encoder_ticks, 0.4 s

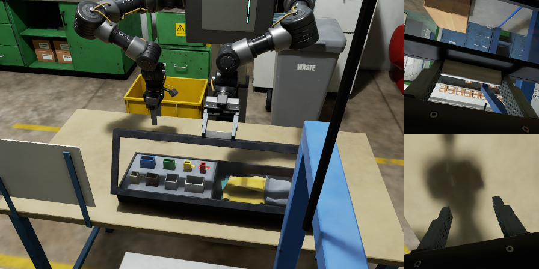R joints 90 37 -126 128 -60 -24 87, 374 -265 99, 5 0 -100, 100 -2 5, 59. L joints 93 1 -113 91 -64 -65 -3, 679 18 271, 92 -2 -38, 2 100 0, 80. Torso joints 889. Base. Camera 1513 84 884, -80 -11 -60, -14 99 0
3077,2468,612,3508,1363,1772,3034,59,3103,2061,757,3085,1321,1308,2016,80,889,0,0,2048

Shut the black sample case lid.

3077,2468,612,3508,1363,1773,3034,59,3071,2058,786,3110,1233,1276,2081,76,889,0,0,2048
